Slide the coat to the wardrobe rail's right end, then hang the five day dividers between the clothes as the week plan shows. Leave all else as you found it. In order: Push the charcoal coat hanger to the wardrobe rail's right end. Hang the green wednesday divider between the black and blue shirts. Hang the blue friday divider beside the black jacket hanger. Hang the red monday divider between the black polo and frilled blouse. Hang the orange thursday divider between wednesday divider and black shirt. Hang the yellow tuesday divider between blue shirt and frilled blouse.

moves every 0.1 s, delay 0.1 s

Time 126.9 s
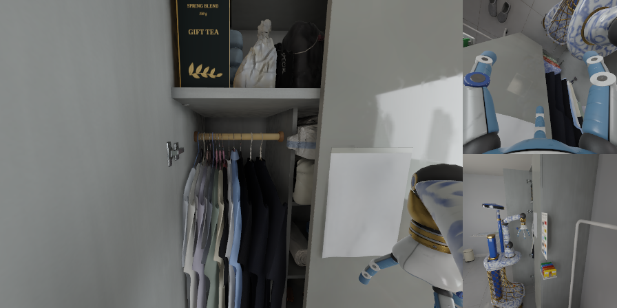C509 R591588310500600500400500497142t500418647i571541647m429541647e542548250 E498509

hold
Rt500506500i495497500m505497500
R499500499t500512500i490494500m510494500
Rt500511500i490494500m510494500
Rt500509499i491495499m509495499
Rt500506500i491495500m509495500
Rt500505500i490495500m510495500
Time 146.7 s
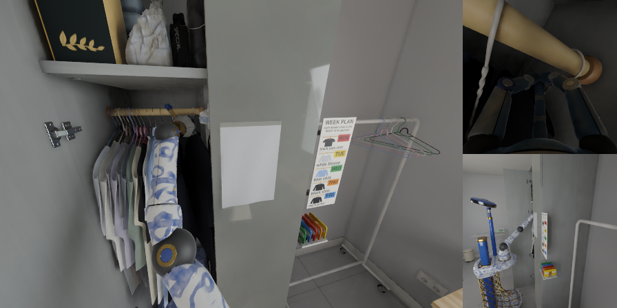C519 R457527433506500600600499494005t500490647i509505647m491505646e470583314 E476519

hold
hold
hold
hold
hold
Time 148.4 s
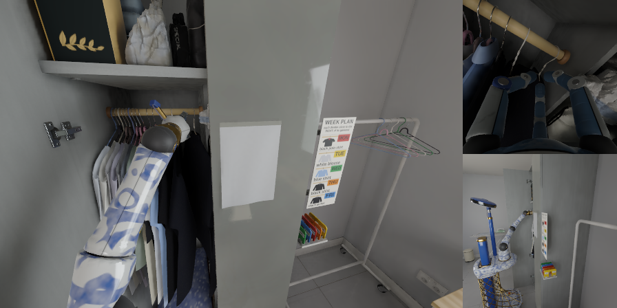C519 R458524393489498599599500511015t500485647i514508646m487508646e454583274 E476519

R517505448501495501500e497504453
R518505448501496500500e500505455
R519506451501496500500e502506459
R521507455501496501500e504506464
R524509462501497501500e506504469
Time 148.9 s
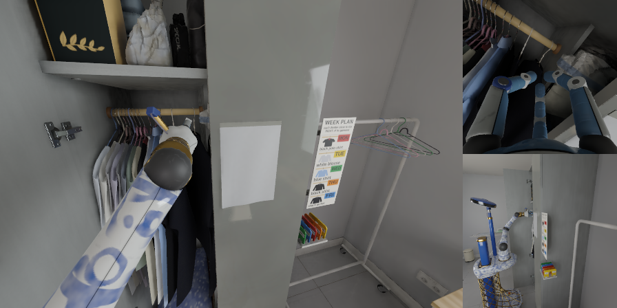C519 R468528366480495598598501520015t500485647i514508646m487508646e454586250 E476519

R527510468500497500500e507501473
R532511475500497500500e509497479
R536512481500497500500e510494484
R539514488500498500500e511489490
R542515494500498500500e512484495
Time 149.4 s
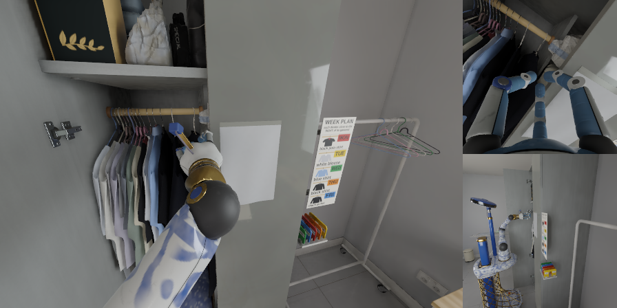C519 R485534353474493596597500526015t500485647i514508646m487508646e459584239 E476519

R546517500e515479502
R549518506499499500500e518474507
R551518509499499500500e521469512
R552519510499499499500e525467515
R552520510e529467518
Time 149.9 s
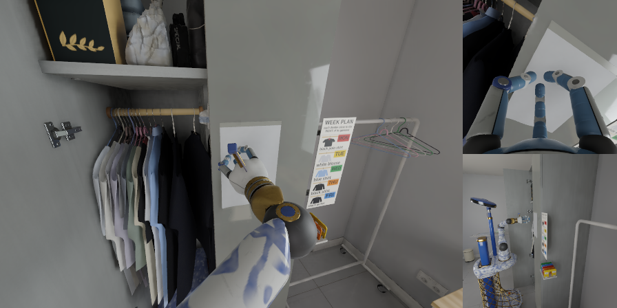C519 R511545355471494596596500529015t500485647i514508646m487508646e470569243 E476519

R551520510499499500500e532467520
R551520509e536468521
R550522509e539470522
R548524509500500500500e541474522
R546526508e543478521
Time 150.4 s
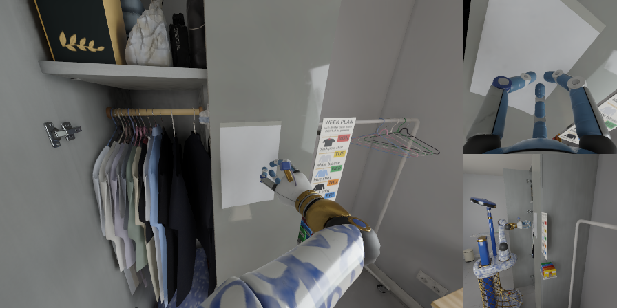C519 R538557359469494595595501531015t500485647i514508646m487508646e490552255 E476519

R544528507e543482520
R542530506e544485520
R539532506500501500500e544488519
R537534505
R535537504500502500500
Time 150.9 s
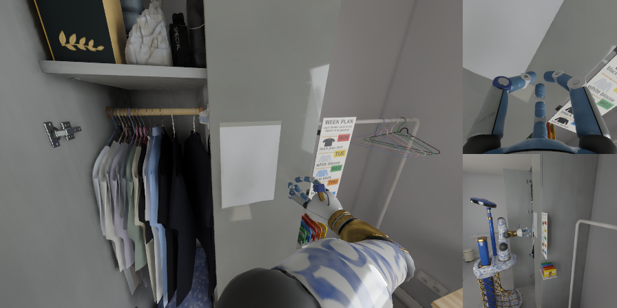C519 R560573362469493595595501531015t500485647i514508646m487508646e515544266 E476519

R534539503500502500500
R531541503500503500500
R529544502501503500500
R526546501501503500500
R525548501500503501500
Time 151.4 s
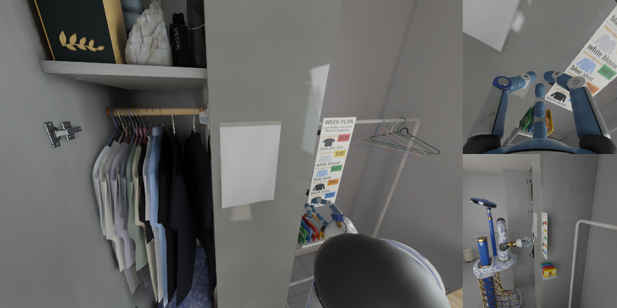C519 R576596363473491596596500527015t500485647i514508646m487508646e542545275 E476519

R523550501500503501500
R522551500501504500500e552521514
R522551500501504500500e552526512
R522550499501504500500
R519550502501503500500
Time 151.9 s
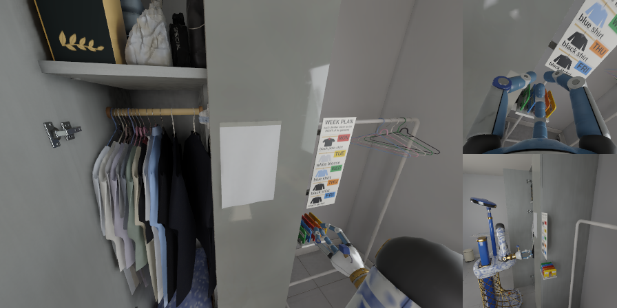C519 R588623363479487597598500522015t500485647i514508646m487508646e571559284 E476519

R517548505500503500500
R513542511500503500500
R508536517
R503530523500501501500
R500524525
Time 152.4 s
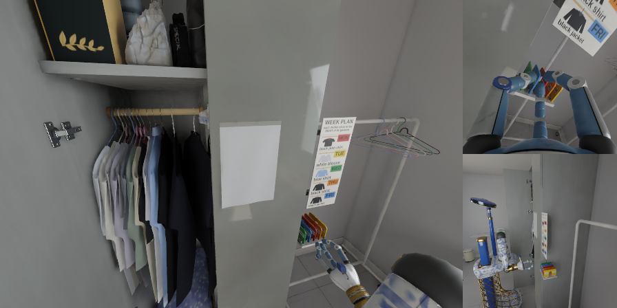C519 R595644371482485597598501518015t500485647i514508646m487508646e588577293 E476519

R498516521499501500500
R497509515
R498504508
R500502503
hold
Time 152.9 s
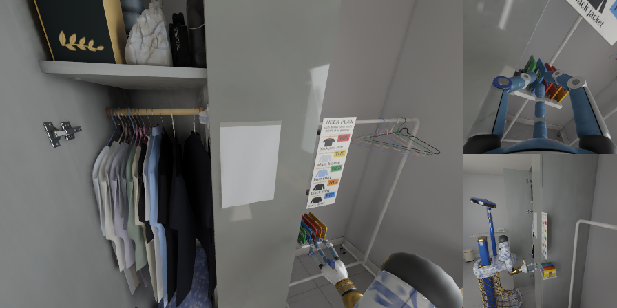C519 R594650378483486597598501518015t500485647i514508646m487508646e589582297 E476519

hold
hold
R497502506t500497500i502501500m497501500
R495505512
R493507517500501499500
R493507519
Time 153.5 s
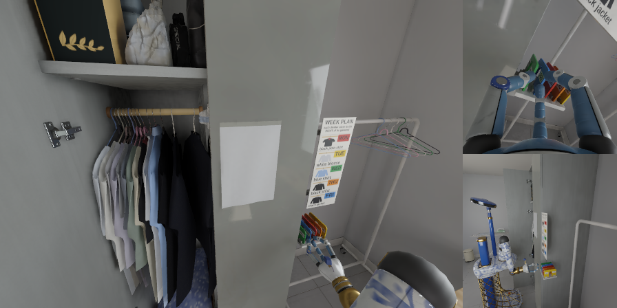C519 R592652382483486598599500517020t500482647i515509646m485509646e589583300 E476519

R493504519
R494502517
R495501512
R496500508
R498499504
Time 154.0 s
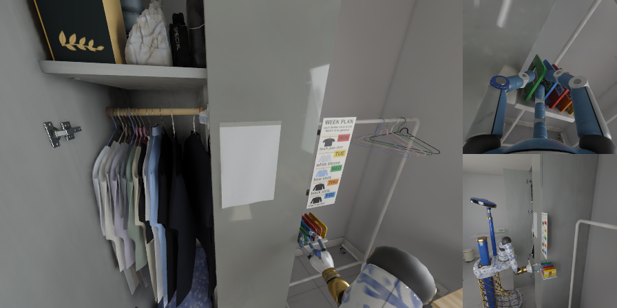C519 R589653390483486598599500517020t500482647i515509646m484509646e588586305 E476519

hold
R499500500
hold
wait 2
R500499500t500505500i496498500m504498500
hold
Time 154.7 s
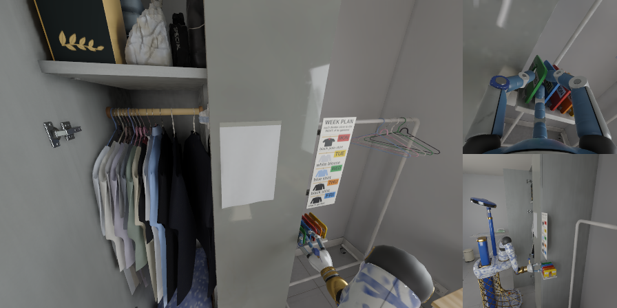C519 R589653391483486598599500517020t500482647i515509646m484509646e588585305 E476519

R501499499500499500500t500505500i496498500m504498500
R501499499500498500500t500505500i496497500m504497500
R501500500500497500500t500505500i496497500m504497500
R501500501500497500500t500500499i496497500m502499500
R501500501500497500500i495497499m500500499
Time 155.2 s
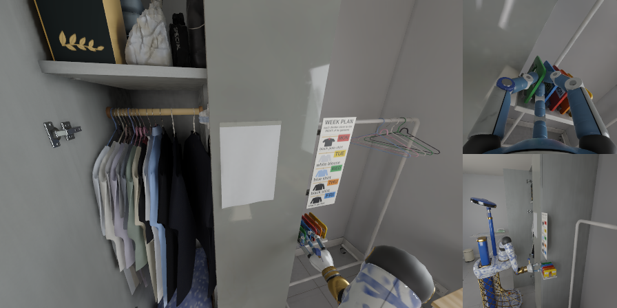C519 R589653390480486597598500520008t500488648i510507647m489506647e588586305 E476519

R501500500500497500500t500500499i495496499
Ri499499499m501499499
Rt500511495i490493493m512493493
Rt500519489i480488484m522487485
R500498500t500524485i475484478m526484480
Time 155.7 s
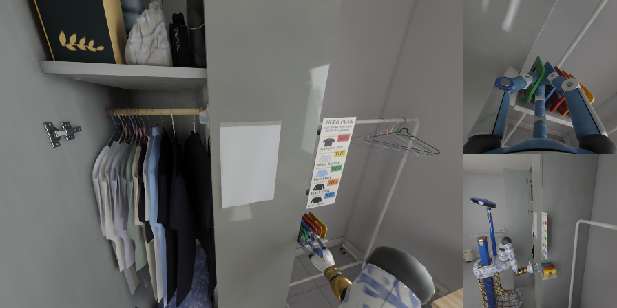C519 R590653391477486596597500523002t500488646i506505646m493505645e589586305 E476519

R500492499m523485482
R501485497t500522487i476484480m523485481
R503482490
R504483483i477484480
R505487482i475484479
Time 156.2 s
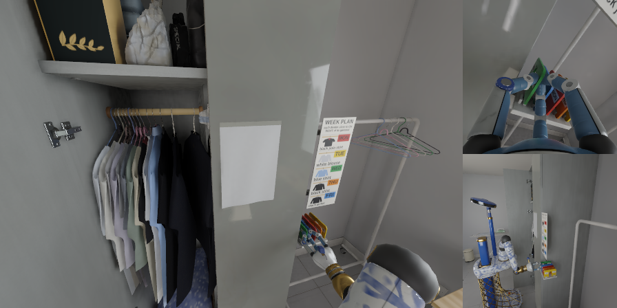C519 R590647387477486596597500523000t500489646i505504645m495504644e586580301 E476519

R504492485e501493488
R503496491
hold
R500500500
hold
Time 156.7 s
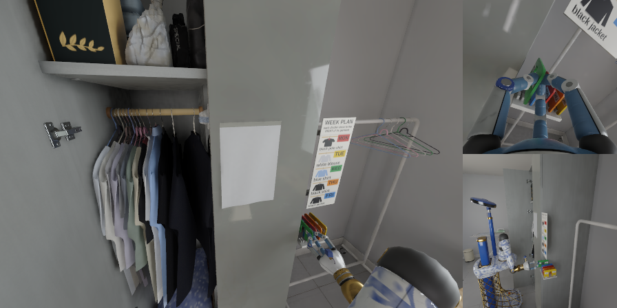C519 R592644382477486596597500523000t500489646i505504645m495504644e586578298 E476519

hold
hold
hold
hold
hold
hold
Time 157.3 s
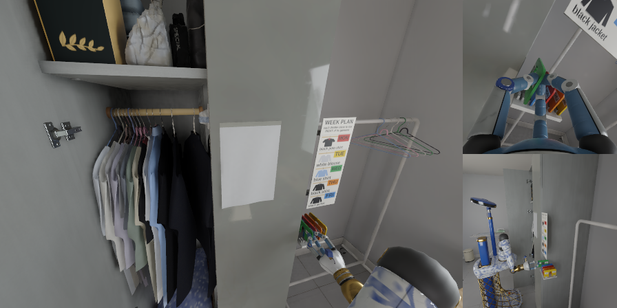C519 R592644382477486596597500523000t500489646i505504645m495504644e586578298 E476519

R501497492
R503493482
R506487471
R508482463
R508476459500501500500
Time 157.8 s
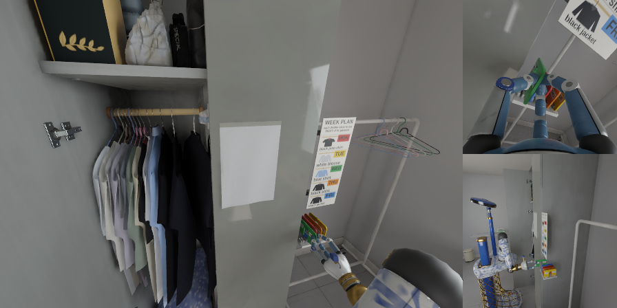C519 R594640373478486596597500523000t500489646i505504645m495504644e584572291 E476519

R507471459500502500500
R506466462499502500500
R505460466499503500500
R503455471499504499500
R500451474498505499500
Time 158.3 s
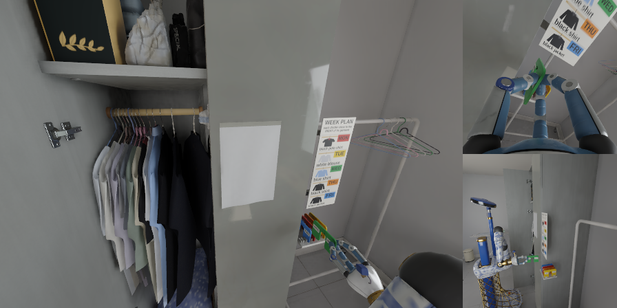C519 R597622352483489598599500517000t500489646i505504645m495504644e569556278 E476519

R499449477498506500500
R498448478498506500500
R495449480499504500500
R491451482499503500500
R487454484
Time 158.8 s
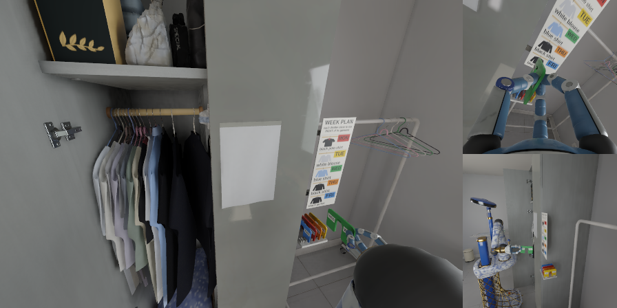C519 R596596340493494600600500507000t500489646i505504645m495504644e538544270 E476519

R482457486
R478459488501498500500
R473461490502496500500
R468463493503495500500e462503498
R464465495503493500500
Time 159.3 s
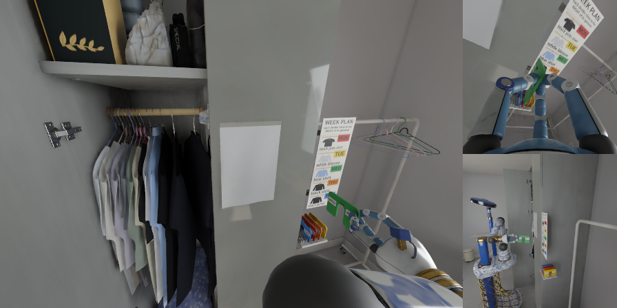C519 R585573334491494599600500509000t500489646i505504645m495504644e514544266 E476519

R459468497503491500500
R456470498504490500500
R455470499505490500500
R454470499505489501500e471510494
R454470499504489501500e473511488
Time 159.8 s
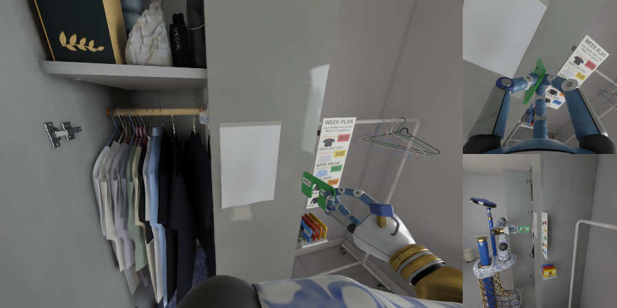C519 R561556332476488596597500524000t500489646i505504645m495504644e496549262 E476519

R455471500504489501500e476512480
R455471499504489501500e479512479
R455471499504489502500e482513474
R454471500504490502500
R455473501504491501500
